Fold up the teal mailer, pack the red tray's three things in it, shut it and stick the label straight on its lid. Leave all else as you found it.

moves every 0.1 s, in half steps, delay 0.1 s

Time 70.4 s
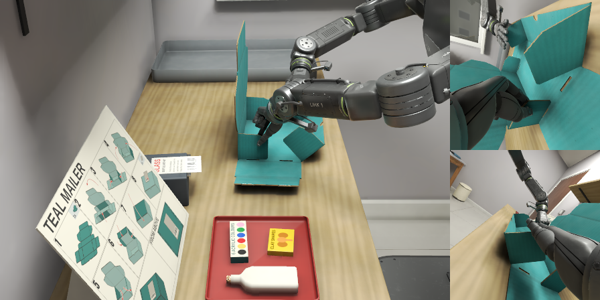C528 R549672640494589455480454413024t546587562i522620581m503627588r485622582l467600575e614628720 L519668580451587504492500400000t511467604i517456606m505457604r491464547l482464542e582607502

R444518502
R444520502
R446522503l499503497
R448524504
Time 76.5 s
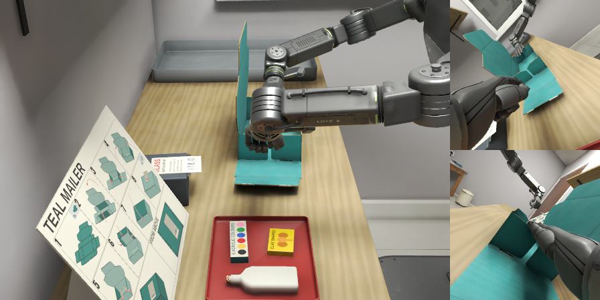C528 R533677639502588452481453413023t541588563i522620581m503626589r485622582l466604571e600634709 L521653527500600509508509401000t529432579i524406601m505467558r492469554l481469551e592602492

Rt501499501
hold
L502518494500496500500
Rt502499501 L503558478500488500500
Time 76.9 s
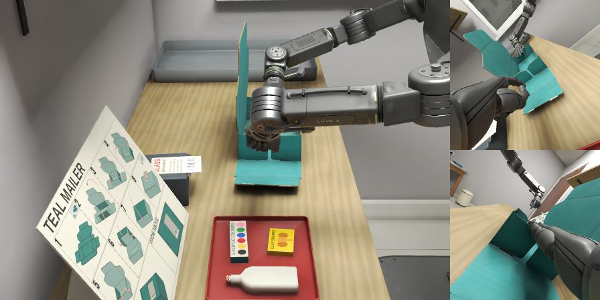C528 R533677640503588452481454414022t540589563i522620581m503626589r485622582l467602572e600634709 L521653527500600509508509401000t528434579i524408602m505466554r492469549l482468546e592602492

L506596464500480500500
L507622460500476500500
L510624472500476500500
L509612492500480500500e507540504
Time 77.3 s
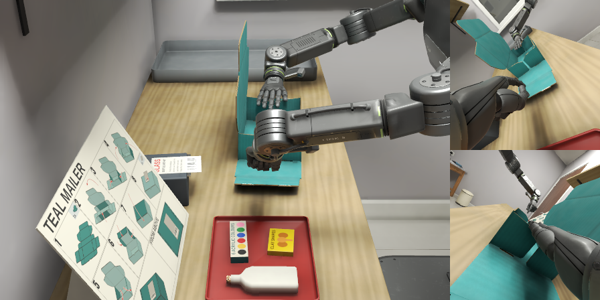C528 R533677640503588452481454414022t540589562i522620581m503627589r485622582l467602572e600634709 L521662524499600509514509401000t528434579i524408602m505466553r492469549l482468546e594607491

L509584511
L504548525497498501500
L500500532497508501500
L498448537499514502500
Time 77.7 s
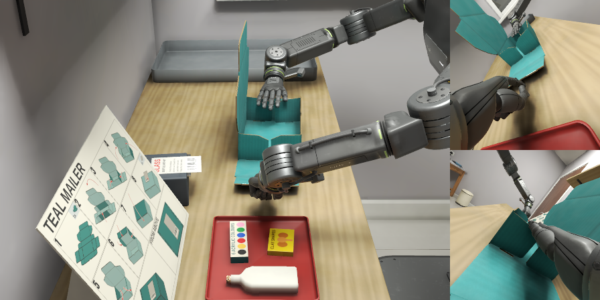C528 R533677640503588452481454414022t540589562i522620581m503627589r485622582l467602572e600634709 L522680523499600509524509403000t528434579i524408602m505466553r492469549l482468546e594612491

Rl498498503 L495410545502518501500
L497394554506520500500
Rl498498502 L496396568510522501500e478464509
Rl499497504 L497408583515524501500
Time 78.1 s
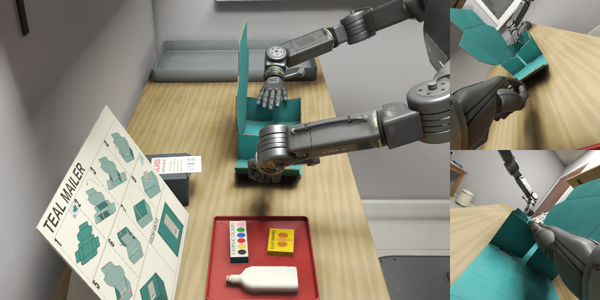C528 R533677639502588452481453414022t541589562i522620581m503627589r485622582l466605570e600634709 L522670529499600510516510402000t528434579i524408602m505466553r492469549l482468546e593609492

Rl499495505 L498420592516524501500
Rl500495506 L499434597517522499500i500498499
Rl499496504 L500446599519520500500
Rl499498502 L504460602520518498500
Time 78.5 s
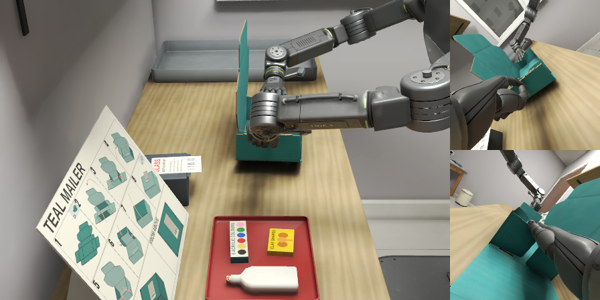C528 R533677640502588452481453414022t541589562i522620581m503627588r485622582l466603572e600634709 L521656543500598518503518402000t528434579i524409603m505466553r492469549l482468546e589605494

Rl499495505 L505472592517514499500i500497499
Rl499497503 L504486563
Rl499494506 L502492532i501497499
hold
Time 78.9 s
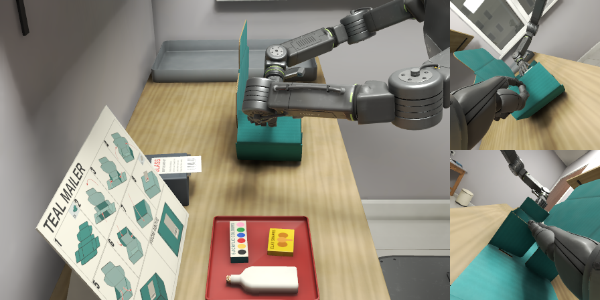C528 R533676639502588452482453413023t542588562i522620581m503627588r485622582l466603572e600634709 L521650557502596526495526404000t528434579i524408602m505466553r492469549l482468546e585606498

Rl499498502 Li501497499
hold
Rl499499500
Rm500502497l499498501
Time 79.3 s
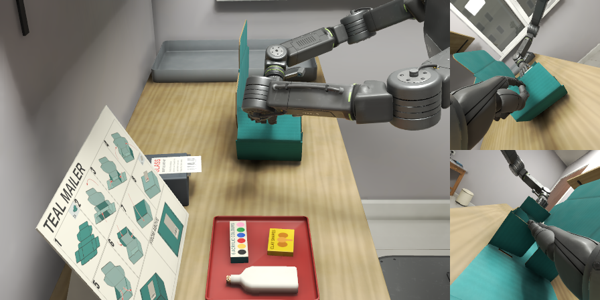C528 R533676639501588452482453413023t542588563i522620581m503627588r485622582l466603572e600634709 L522650559502596527494527404000t528434579i524407602m505466553r492469549l482468546e585606499

Rl499498501
Rl499497501 L501500504
Rl499495504
Rl499496502
Rl499497501 Li500499499
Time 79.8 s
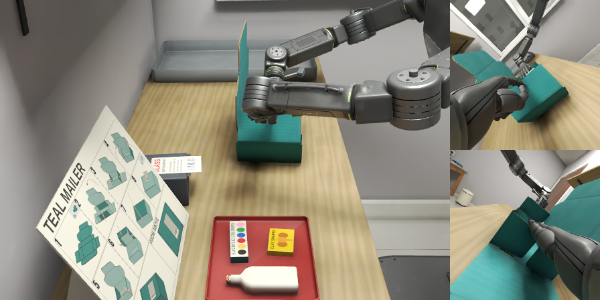C528 R533677640502588452481454413022t541589562i522620581m503627589r485622582l467602572e600634709 L522650559502596527494527404000t528434579i525406602m505466553r492469549l482468546e585606499

Rl499499500
Rt501499502 Li500500499
hold
Li499501501
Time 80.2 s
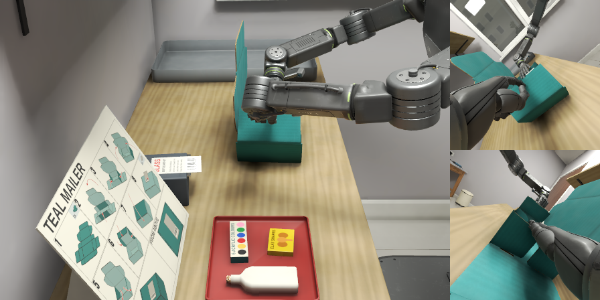C528 R533677640503588452481454414022t540589562i522620581m503627589r485622582l466601571e600634709 L522650559502596527494527404000t528434579i525407601m505466553r492469549l482468546e585606499

Rl500499501 Lt500505505m500501503
Rt501498502 Lt497523520i497502502m500501517r500502510l500501502
Rl500500502 Lt492548526i496503502m499481543r499494536l501503519
Lt489563519i496504502m499454547r498466551l499486540
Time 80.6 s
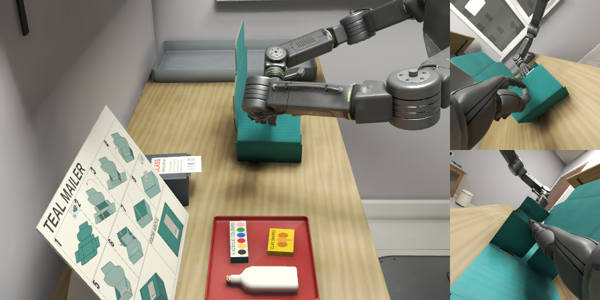C528 R533677640503588452480454414022t540589562i522620581m503627589r485622582l467602571e600634709 L522650559502596527494528404000t527446592i523408603m505468564r492471555l482469547e585606499

Rt501498503 Lt487557506i497502502m499445533r497443541l494454540
Li497500501r498452519l493446523
L499500502i497500500m500481500r501473502l497457500
Rl499498503 Li497499500r500487498l500483495
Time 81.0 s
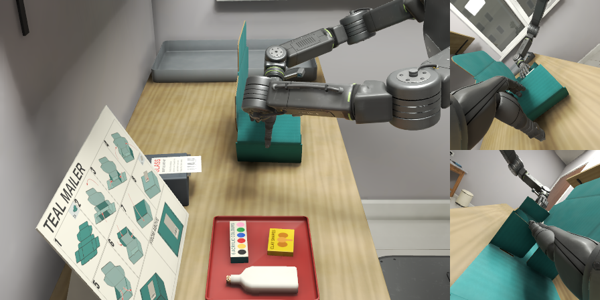C528 R533677640503588452481454414022t540589562i522620581m503627589r485622582l467604570e600634709 L522650559502596527494527404079t514505605i519411604m503417606r489423604l477432592e585606499

Lt500496501i498503501m500500499r500498499l501501500
Rt501499502 L506500521500502500500t500491501i500507501m500504500r500502499l500505502e494496506
L510498546500504500500i501505501m500505500l499505502e487494513
L515498568500506500500t500494500i501503500m500505500r500504500l499505501e484494518
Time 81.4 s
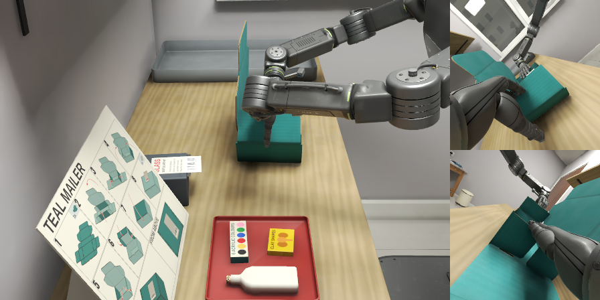C528 R533677640503588452481454413022t540589563i522620581m503627588r485622582l467605570e600634709 L522650560502596528494528404075t513504605i517417606m503414605r489416602l477424591e584606499

Rl498497504 L518498578500506500500t500496500i500503500m500505500r500505500l500505500
Rt501499501l498496504 L517506582t500495500m500505500r500505500l500503500
Rl498496504 L514514578t500495500i500502499m500505500r500505500l500500499
L511528569t500495500i501502499m500505500r500505500l499498498
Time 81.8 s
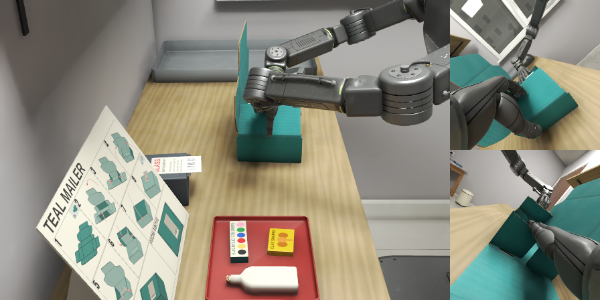C528 R533677640502588452481454413022t540589563i522620581m503627588r485622582l466604571e600634709 L524650572503596527491528404064t513498604i517422606m503421605r490421602l478432593e582606502

Rl499496504 L508538558t500495500i501502499m500505500r500505500
L506546546t500495500i500505500m500505500r500505500
Rl499496504 L505552535t500495500i500506500m500505500r500505500l500502499e485522525
Rl499496504 L504550527t500495500i500506500m500505500r500505500l500505500
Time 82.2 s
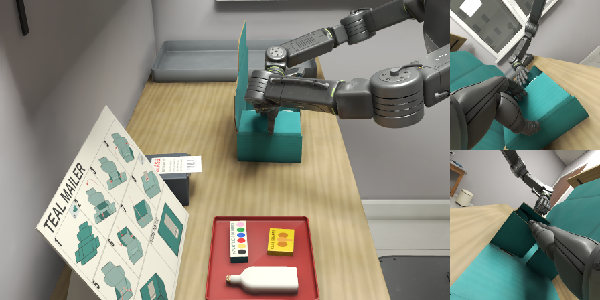C528 R533677640503588452481454414022t540589562i522620581m503627588r485622582l466602572e600634709 L525656581503596528491528404051t513492604i518427605m503429605r490427602l477430592e579608506

Rl499496504 L502544518t499500500i500505500m500505500r500505500l500506500
L501540509496500501500i500505500r500505500l500506500
Rl500497504 L500536506494502500500t500499500i500505500m500505500r500505500l500505500
L501532503487500502500t501499500i500505500m500504500r500505500l500505500
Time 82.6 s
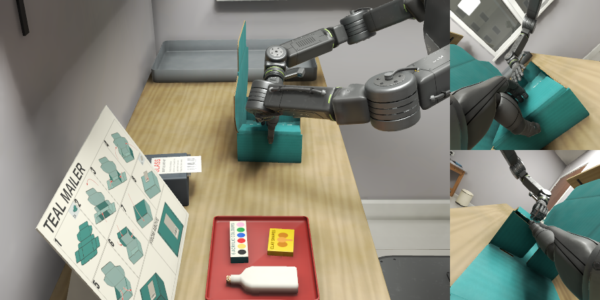C528 R533677640503588452481454413022t540589562i522620581m503627588r485622582l466602573e600634709 L526662584503596527491527404050t512495604i518433605m503433605r490433602l477436591e578611508

L500530500485500501500i500499500m500499500r500505500l500502500
Rl499498503 L501526498482500502500t501489500i500502500m500499500l500498500
L499524497482500502500m500499500
Rl499498503 L499516496484500505500t500490500i500504500m500502500l500499500
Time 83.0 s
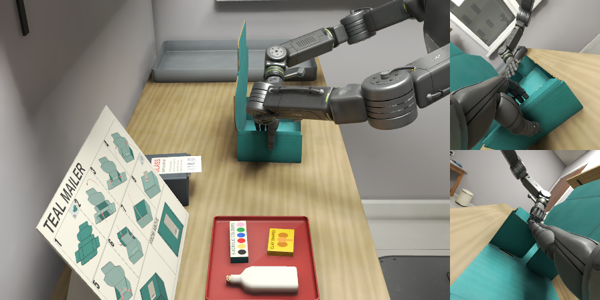C528 R533677640502588452481453414022t541589562i522620581m503627588r485622582l466604571e600634709 L526667583502598519490519402045t513493604i518436605m503434605r490439602l477439592e577612510

Rl500496505 L501512496487500508500t500491500i500504500m500503500r500502500l500501500
Rl500495506 L501508496487498513500t500490499i500506499m500504500l500503500
Rl500494506 L501506496489498515500t500489499i500506499m500504500l500503500
L501506496490498518500t500488499i500507499m500504500r500502500l500503500e504480489
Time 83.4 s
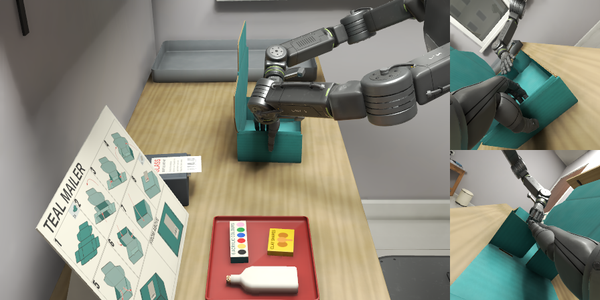C528 R533677640502588452481453414023t541589563i522620581m503627588r485622582l466604571e600634709 L525669582497599511490511401036t513488604i518440605m503438605r490440602l477440592e577610510

L503506497491498520500t500488499i500508499m500504500l500503500
Rl499498502 L504506495493500521500t500487498i500508499m500504500l500503500
Rl499498502 L504506495493500521500t500486497i499509498m500504499r500502500l500503500
Rl499498502 L502508494496500520500t501485497i499509498m500505499l500504500
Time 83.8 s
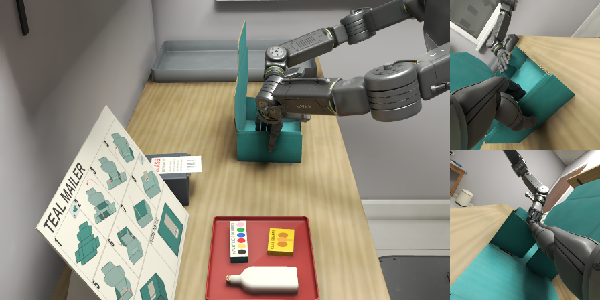C528 R533677640502588452481453414023t541589562i522620581m503627588r485622582l467602573e600634709 L525670581488599506490505401028t512483604i518444605m503442605r490442602l477443592e577607508

Rl499498502 L502508494496500520500t501485497i499509498m500505499r500502499
Rl499499502 L500506494499500515500t501485497i500510498r500502499l500503500
Rm500502497 L500504494503500509500t502484496i500513496m500504499
Rl499498502 L499504491507500504500t502483496i500514496m500506499l500502500
